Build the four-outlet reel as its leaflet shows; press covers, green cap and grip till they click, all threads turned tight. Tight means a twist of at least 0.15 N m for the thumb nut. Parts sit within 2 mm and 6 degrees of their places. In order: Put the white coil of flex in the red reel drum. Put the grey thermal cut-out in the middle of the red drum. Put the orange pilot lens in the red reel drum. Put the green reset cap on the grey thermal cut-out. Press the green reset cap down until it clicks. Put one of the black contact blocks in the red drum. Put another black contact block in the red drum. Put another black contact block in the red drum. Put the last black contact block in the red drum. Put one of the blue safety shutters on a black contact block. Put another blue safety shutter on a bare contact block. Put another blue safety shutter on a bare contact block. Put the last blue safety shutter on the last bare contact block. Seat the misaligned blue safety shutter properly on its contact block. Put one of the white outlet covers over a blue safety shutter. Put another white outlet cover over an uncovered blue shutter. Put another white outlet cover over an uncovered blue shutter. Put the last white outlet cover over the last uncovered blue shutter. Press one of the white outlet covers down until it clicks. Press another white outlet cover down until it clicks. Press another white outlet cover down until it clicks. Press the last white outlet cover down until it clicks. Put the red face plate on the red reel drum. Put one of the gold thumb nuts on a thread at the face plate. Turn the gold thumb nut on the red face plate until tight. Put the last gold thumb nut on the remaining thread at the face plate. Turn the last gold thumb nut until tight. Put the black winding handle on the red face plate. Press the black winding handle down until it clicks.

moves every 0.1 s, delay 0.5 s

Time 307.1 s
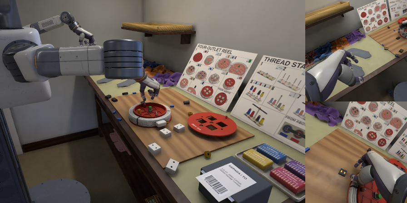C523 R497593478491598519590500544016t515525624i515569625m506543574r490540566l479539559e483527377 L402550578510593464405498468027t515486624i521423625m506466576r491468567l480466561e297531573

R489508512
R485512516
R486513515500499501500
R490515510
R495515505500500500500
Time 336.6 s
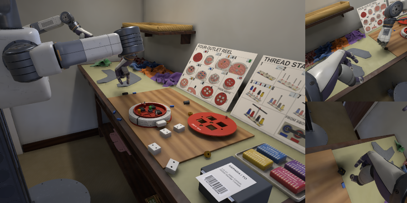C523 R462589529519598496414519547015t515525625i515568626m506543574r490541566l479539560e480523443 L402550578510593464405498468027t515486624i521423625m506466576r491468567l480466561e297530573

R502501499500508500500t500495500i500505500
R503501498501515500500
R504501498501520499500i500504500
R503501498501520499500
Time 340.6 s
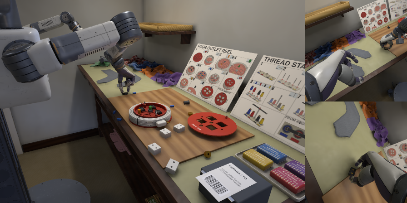C523 R463601523500598478554518582023t515521625i515573626m506543574r490541566l478539560e479514442 L402550578510593464405498468027t515486624i521423625m506466576r491468567l480466561e297530573

Rt500507500i500494500
hold
Ri500494500
Rt500506500i500494500
Rt500501500i500496500
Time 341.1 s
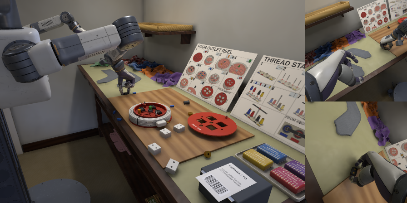C523 R463602522500598478554518582023t515521625i515573626m506543574r490541566l478539560e479516442 L402550578510593464405498468027t515486624i521423625m506466576r491468567l480466561e297530573

Rt500504499i500495499r500500499
Rt500509497i501491497m500500497r500500497l501501498
hold
R499495500t500511497i501490497m500500497r500500497l501501497
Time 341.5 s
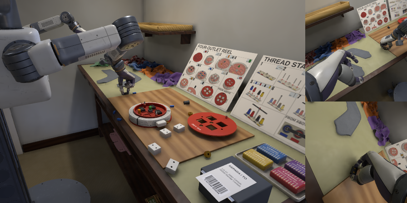C523 R463602522500598478554518582013t515527625i515567626m506543574r490541566l479539560e479516442 L402550578510593464405498468027t515486624i521423625m506466576r491468567l480466561e297530573

R499487502t501510498m500500497r500500497l501500497
R499475503m500500497
R499464502m500500497r500500497l500500498
R502460494500498501500e501478482
R507463482501494503500m500500497r500500497l500500498e507481467
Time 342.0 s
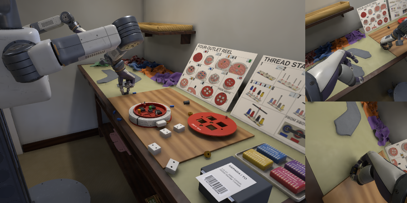C523 R463601522500598478554518582012t515528624i515566625m506543571r490541563l479540557e479516442 L402550578510593464405498468027t515486624i521423625m506466576r491468567l480466561e297530573

R514474468502489504500e514490450
R519488456503485505500m500500497r500501497l500501498e518502437
R523497449504482506500e517511428
R523500447504481507500m500501498l500501498e512516426
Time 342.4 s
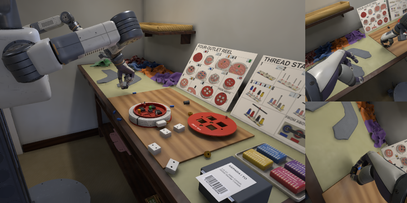C523 R463589523500598479554518582012t515528624i515566625m506543568r490540560l479540555e479510439 L402550578510593464405498468027t515486624i521423625m506466576r491468567l480466561e297530573

R523500447504481507500
R522500448503481506500m500501499r499501499l500501499
R522501448503481506500
R523501447503481506500
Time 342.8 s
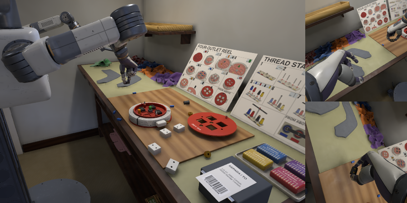C523 R469583508497598482537518591012t515528624i515566625m506543565r490541557l479540552e485509416 L402550578510593464405498468027t515486624i521423625m506466576r491468567l480466561e297530573

R524500447504481506500e488522446
R523500448504481506500e486519454
R523500449504481506500e485516460
R523501448503481506500
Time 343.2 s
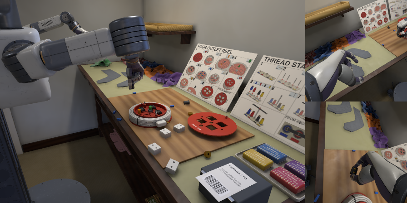C523 R478583487493599486511515598013t515528624i515566625m506544563r490542556l478541551e485517389 L402550578510593464405498468027t515486624i521423625m506466576r491468567l480466561e297530573

R523500448503481506500
R523500448503481506500
R520506455503483505500
R515516465502486504500
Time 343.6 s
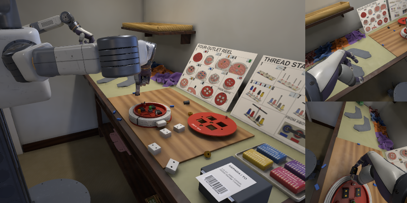C523 R486583467488599489486509599013t515528624i515566625m506545563r490542556l478542551e480525369 L402550577510593464405498468027t515486624i521423625m506466576r491468567l480466561e297530573

R510523478501491502500
R505524490500496501500
R501518498e501501502
R500510501
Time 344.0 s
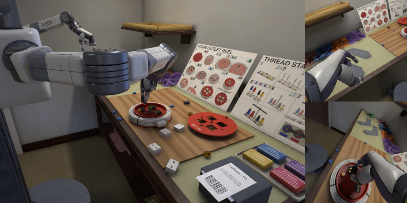C523 R495583447483598491462502593013t515528624i515566625m506545563r490542556l478542551e475531360 L402550577510593464405498468027t515486624i521423625m506466576r491468567l480466561e297530573

R500502501
hold
hold
hold
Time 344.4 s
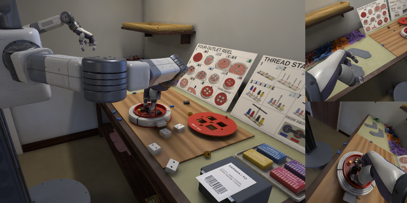C523 R497592441481598490455500589013t515528624i515566625m506545563r490542556l478542551e475533360 L402550578510593464405498468027t515486624i521423625m506466576r491468567l480466561e297530573

R499502500499499493500
R497504501498499487500
R497504501498499488500
R498503500
R500503500
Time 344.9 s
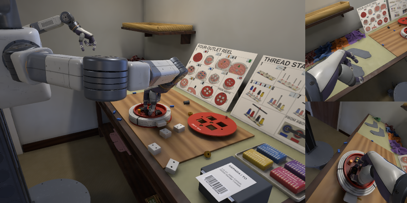C523 R497592442481598490455500589013t515528624i515566625m506545563r490542556l478542551e475533360 L402550578510593464405498468027t515486624i521423625m506466576r491468567l480466561e297530573

hold
R498501501
R497500501
hold
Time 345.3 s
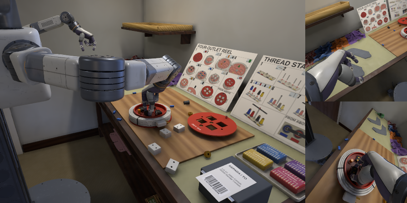C523 R497594442495599488455508589013t515528624i515566625m506545563r490542556l478542551e474532358 L402550578510593464405498468027t515486624i521423625m506466576r491468567l480466561e297530573

R499501500
R501502500501500503500
R502503500502500507500
R503502500502500510500
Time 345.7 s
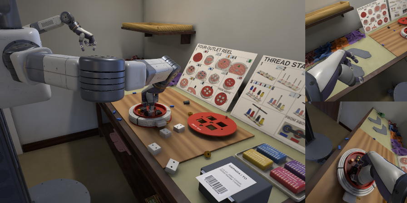C523 R496594442494599488455508589013t515527625i515566625m506545563r490542556l478542551e474533358 L402550578510593464405498468027t515486624i521423625m506466576r491468567l480466561e297530573

R503502499502500510500
hold
R501500500
hold
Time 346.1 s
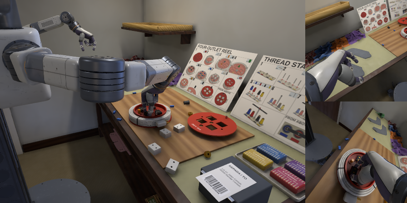C523 R496595442491599489454505589013t515527625i515565625m506545563r490542556l478542551e474533359 L402550578510593464405498468027t515486624i521423625m506466576r491468567l480466561e297530573

hold
hold
Rt500505499i501495499
Rt500499500i500499500
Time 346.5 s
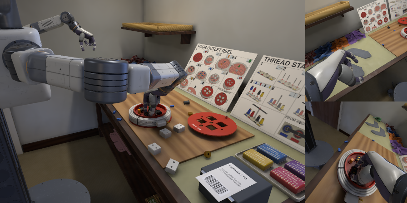C523 R497595442482598491454500589013t515527625i515566625m506545563r490542556l478542551e475534360 L402550578510593464405498468027t515486624i521423625m506466576r491468567l480466561e297530573

Rt500498500i500502500
Rt500496500i500504500
Ri500504500
Rt500497500m500500501r500500501l500500501
Rt500499500m500499505r500500503l500499504
Rm500500506r500499503l500499503
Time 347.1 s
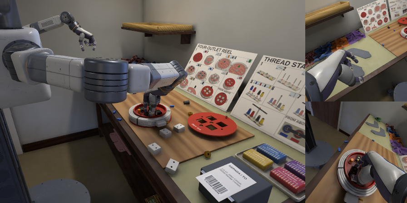C523 R497595442482598491454500589015t515525625i515566625m506545563r490542556l478542551e475534360 L402550578510593464405498468027t515486624i521423625m506466576r491468567l480466561e297530573

R500495500m500499505l500500503
R500487500m500500502r500500502l501500502
R500479500m500500502r500499503
R500476500m500500502r500499505l500500502
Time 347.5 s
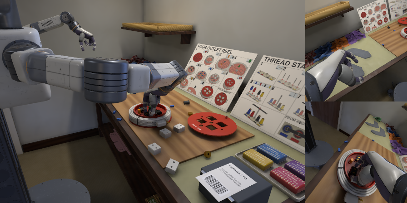C523 R497595442482598491454500589019t515523625i515570625m506544565r490542557l478541552e475534360 L402550578510593464405498468027t515486624i521423625m506466576r491468567l480466561e297530573

R500481500m500499503r500499505l500500502
R500490500m500500502r500500502
Rm500500502r500500502
Rm500501502l500499501
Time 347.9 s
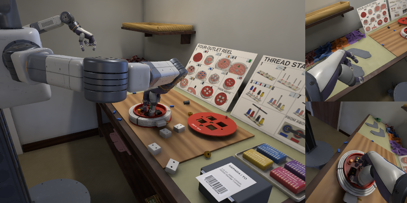C523 R497591442482598491454500589020t515523625i515571625m506544569r490541561l478541555e475533360 L402550578510593464405498468027t515486624i521423625m506466576r491468567l480466561e297530573

hold
hold
Rt500497501i500505501l501500501
Rt500486502i500517502l501500501
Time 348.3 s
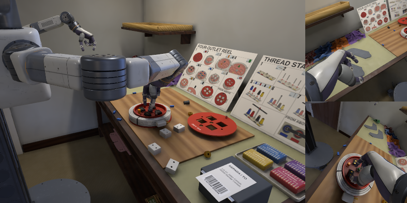C523 R497586442482598491454500589019t515523625i515571625m507543573r490540565l478541558e475532359 L402550578510593464405498468027t515486624i521423625m506466576r491468567l480466561e297530573

Rt500474500i500527500
Rt500470498i500528497l500499501
Rt500478496i500519496
Rt500488497
Rl501500500
Rt500499500
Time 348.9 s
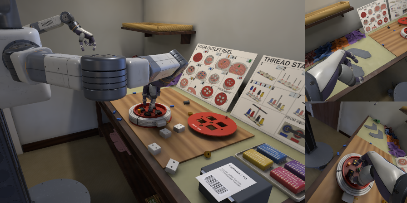C523 R497586442482598491454500589033t515515626i515582627m506544574r490540566l478540559e475532360 L402550578510593464405498468027t515486624i521423625m506466576r491468567l480466561e297530573

hold
hold
R503498503500505500500t500512501i500485502
R507496506500510499500i500482498
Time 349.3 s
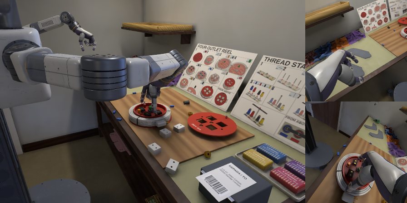C523 R497586442482598491454500589071t515489623i515605624m506544574r490540566l478539560e475532360 L402550578510593464405498468027t515486624i521423625m506466576r491468567l480466561e297530573

R509496507500515499500t500513501i500484496e497496496
R509498507500518498500t500509497i501487484e495496493
R509500508500519498500t500511490i501489485e495497493
R510500509500520497500t501513483i501490489
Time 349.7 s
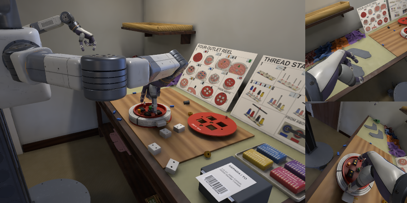C523 R497586442482598491456500590068t515490624i515603624m506544574r490540566l479539560e475532359 L402550578510593464405498468027t515486624i521423625m506466576r491468567l480466561e297530573

R510500510500520498500t501510485i501491496
R512500511500520497500t501511490i501496499
R512500511500520497500t500505498i500499499
R512500511500520497500t500503499i501496499m500500499r500500499l500500499
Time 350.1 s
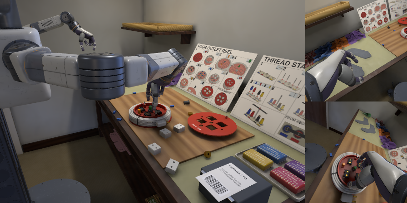C523 R501585445482598495477501597040t515507622i516579611m506544574r490540566l479539560e473531358 L402550578510593464405498468027t515486624i521423625m506466576r491468567l480466561e297530573

R511500511501520498500t500501500i500498500m500500501r500500501l500499500
R511500511500520498500t500503499r500500501l500500501
R511500511500520498500r500500501l500500501
R512500511499520497500t500501500i500498500r500500499e503493505
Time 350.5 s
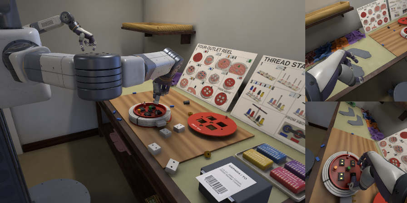C523 R505585449485599499504502600023t516520607i517572607m506544574r490540566l479539560e472531356 L402550578510593464405498468027t515486624i521423625m506466576r491468567l480466561e297530573

R512500511500520497500t501502499i501496499m500500497r500500497l500500498e503492505
R511500511500520497500t501500500i500499500m500500499r500500499l500500499e504492507
R511500511500520498500t501501500i500502500r500500501
R511500512500520498500t500500501m500500502
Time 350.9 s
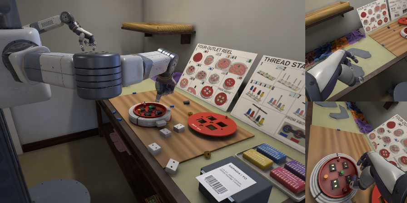C523 R510585454488599503530501595020t516522606i517570607m506544575r490540567l479539560e473530357 L402550578510593464405498468027t515486624i521423625m506466576r491468567l480466561e297530573

R511501512500520498500l501500501
R511502511500520498500
R511504510499520498500
R511505511499520498500
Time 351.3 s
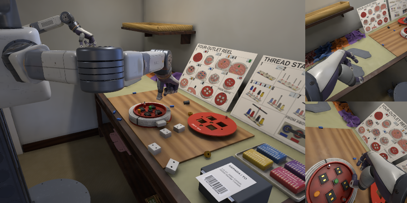C523 R515585458492600505555500584018t517523606i517569607m506544573r490540565l478539559e474527359 L402550578510593464405498468027t515486624i521423625m506466576r491468567l480466561e297530573

R511508511499520498500e511495523
R511509511499520498500
R510510511498520498500
R510511511498520499500
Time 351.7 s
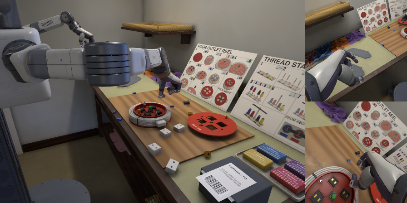C523 R519586462496600506575499566019t517523607i517570607m506544575r490540566l479539560e477526365 L402550578510593464405498468027t515486624i521423625m506466576r491468567l480466561e297530573

R510512511498520499500
R510513510498520499500
R510512510498520498500
R509511509498518499500
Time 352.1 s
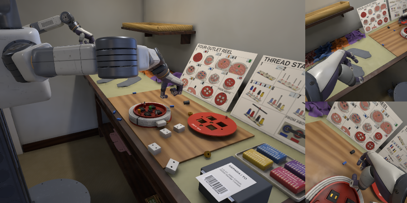C523 R524589467500600505590498544019t517523607i517570607m506544575r490540567l479539560e482524374 L402550578510593464405498468027t515486624i521423625m506466576r491468567l480466561e297530573

R506507506499511499500
hold
hold
R499500500500500500500
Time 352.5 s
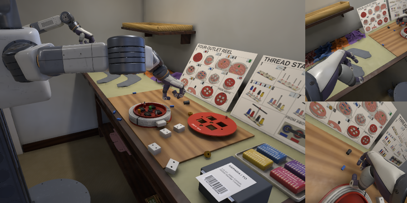C523 R528594470503600502598497519019t517523607i517570607m506544575r490540567l479539560e486526385 L402550578510593464405498468027t515486624i521423625m506466576r491468567l480466561e297530573

R500500500
hold
hold
hold
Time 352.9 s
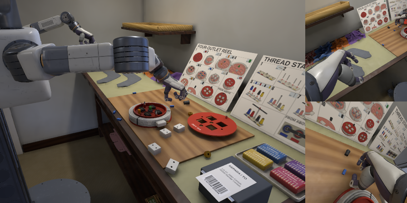C523 R529596472503600501600496509019t517523607i517570607m506544575r490540567l479539560e487526390 L402550578510593464405498468027t515486624i521423625m506466576r491468567l480466561e297530573

R497506505e501499506
R494513510e503503514
R493519514e503506517 Le500501501
R494521514500501500500
R496521509
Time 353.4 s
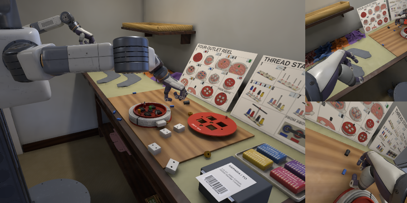C523 R529596472503600501600497509019t517523607i517570607m506544575r490540567l479539560e487527390 L402550578510593464405498468027t515486624i521423625m506466576r491468567l480466561e297530573

R497517505
R499510500
R500504500
R500501500
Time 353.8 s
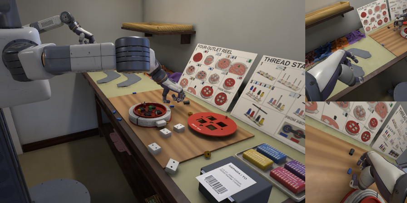C523 R527602476503600501600497509019t517523607i517570607m506544575r490540567l479539560e488528395 L402550578510593464405498468027t515486624i521423625m506466576r491468567l480466561e297530573

hold
hold
hold
R500500500t500505500i500496501
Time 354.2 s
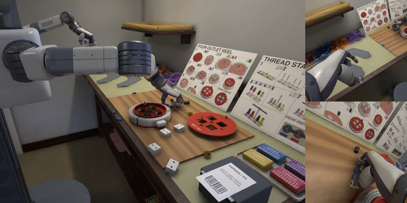C523 R526606478503600501600497508019t517523607i517570607m506544575r490540567l479539560e489531397 L402550578510593464405498468027t515486624i521423625m506466576r491468567l480466561e297530573

R500499500
Ri500495500
Rt501502500i501495500
R500499500i501495500
Rt501501500i501495500
Rt500502500i500495500
R500499500i500497500
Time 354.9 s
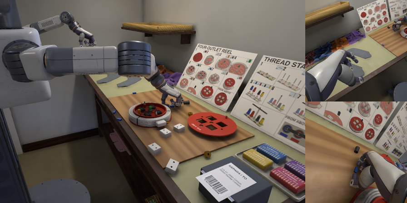C523 R526606478503600501600497508013t517527607i517567608m507544575r490540567l479539560e489531397 L402550578510593464405498468027t515486624i521423625m506466576r491468567l480466561e297530573

R500492500t500501499i500498499m500500499r500500499l500500499
R500482500t500503498i501497498m500500497r500500497l500500497
R499469499e498483495
R498461497t500505498i501495498m500500497r500500497
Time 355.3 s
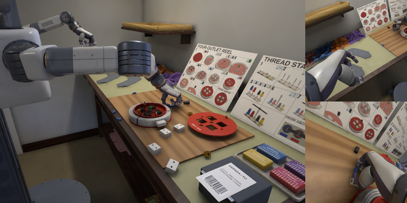C523 R526606478503600501600497508009t518529607i518562608m507544575r490540567l479539560e489531397 L402550578510593464405498468027t515486624i521423625m506466576r491468567l480466561e297530573

R494465492500506500500t500504499m500500497r500500497l501501497
R490475487500512500500m500500497r500500497
R486488483499517500500m500500497r500500497
R484495481499519500500m500500497r500500497l500500498
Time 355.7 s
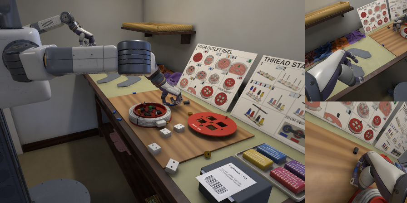C523 R526602478503600501600497508008t518530606i518561608m507544573r490540565l479539558e488528396 L402550578510593464405498468027t515486624i521423625m506466576r491468567l480466561e297530573

R483499479500520500500
R483500479500521500500m500500497r500501498l500501498e499496499
R482500478500521501500
R482500479499520501500
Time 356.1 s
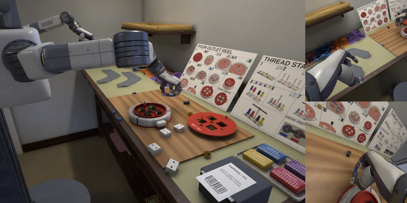C523 R523589474504600501600496498007t518530607i518561608m507544569r490540561l479540555e487523393 L402550578510593464405498468027t515486624i521423625m506466576r491468567l480466561e297530573

R482500479499520500500m500501499r500501499
R482501479499520500500
R482500478500520500500
R483500478500520501500e499496498
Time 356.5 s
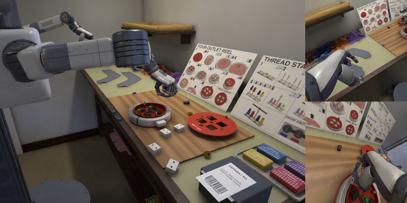C523 R517589466504600500596496471007t518530607i518561608m507544566r490540559l479540553e487522392 L402550577510593464405498468027t515486624i521423625m506466576r491468567l480466561e297531573

R482500478500520501500e498489499
R483500479499521500500e498485500
R482501479499521500500e497486499
R483501479500520500500e497491497
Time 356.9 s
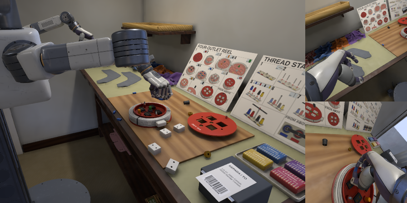C523 R510589458504600498584496447008t518530607i518561608m507545564r490541558l479541552e487523391 L402550578510593464405498468027t515486624i521423625m506466576r491468567l480466561e297531573

R484503481500519501500e498494496
R486506483500517501500e498493498
R491512489500511501500
R496517494
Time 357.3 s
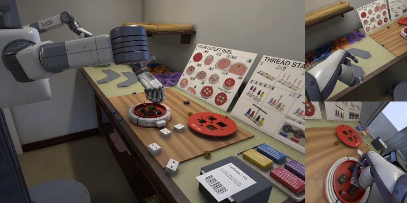C523 R503589449503600498567496425008t518530607i518561608m507545564r490541558l479541552e486518390 L402550578510593464405498468027t515486624i521423625m506466576r491468567l480466561e297530573

R499514498
hold
hold
hold
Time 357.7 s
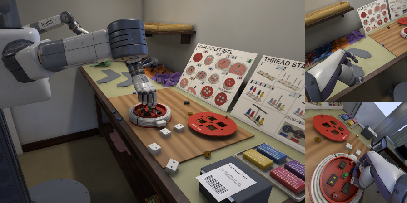C523 R497590442502600497547497412008t518530607i518561608m507545564r490541558l479541552e485516389 L402550577510593464405498468027t515486624i521423625m506466576r491468567l480466561e297531573

hold
hold
R501500501500500507500
R501501501500500515500
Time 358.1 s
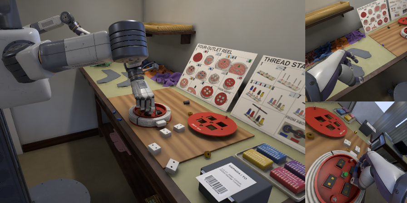C523 R496595441501600497545497411008t518530607i518561608m507545564r490541558l479541552e486518389 L402550578510593464405498468027t515486624i521423625m506466576r491468567l480466561e297531573

R501502500500500520500
R501503500500500520500
R501503500500500513500
R501503500
hold
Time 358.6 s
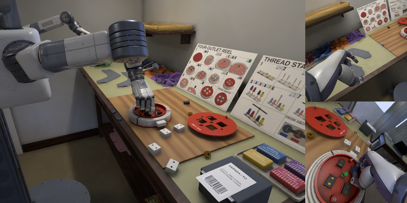C523 R496595441496600497545499411008t518530607i518561608m507545564r490541558l479541552e485518389 L402550578510593464405498468027t515486624i521423625m506466576r491468567l480466561e297531573

R501501500
R502501499
R503501499500500499500
R501501499500500494500
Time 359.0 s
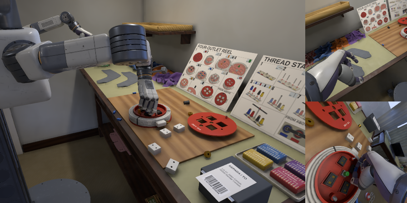C523 R496596441475597497544509411008t518530607i518561608m507545564r490541558l479541552e486520388 L402550578510593464405498468027t515486624i521423625m506466576r491468567l480466561e297531573

R499501500500500489500
R498501500500500486500e500495503
R498501500500500486500
R498501500500500487500
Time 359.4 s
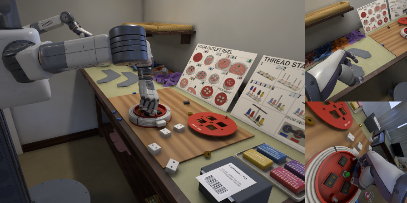C523 R496596441475597497544509411008t518530607i518561608m507545564r490541558l479541552e486520388 L402550578510593464405498468027t515486624i521423625m506466576r491468567l480466561e297531573

R497502500500500488500
R498501501500500492500
hold
hold
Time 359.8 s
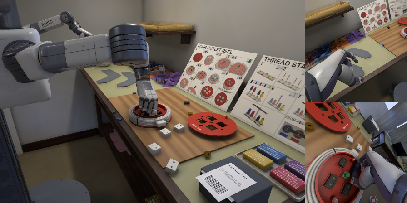C523 R497596441489599497545503411008t518530607i518561608m507545564r490541558l479541552e486519389 L402550578510593464405498468027t515486624i521423625m506466576r491468567l480466561e297530573

hold
Rt500502499i500497499
Rt500500501i500499500
Rt500498500i500502500
